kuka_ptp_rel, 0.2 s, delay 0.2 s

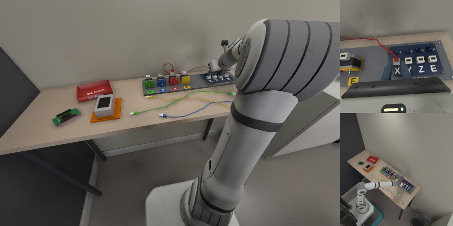R joints 29 9 101 33 39 -52, 606 -218 60, 65 3 -76, 4 -100 0, 23. Torso joints 226. Base. Head -10 45. Camera 4 135 400, 70 -13 -71, -18 -98 0

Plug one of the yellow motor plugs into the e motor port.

PTP_REL {A1 -3.14, A2 -3.90, A3 1.26, A4 -3.94, A5 0.49, A6 6.73}
GRIP(45.1)
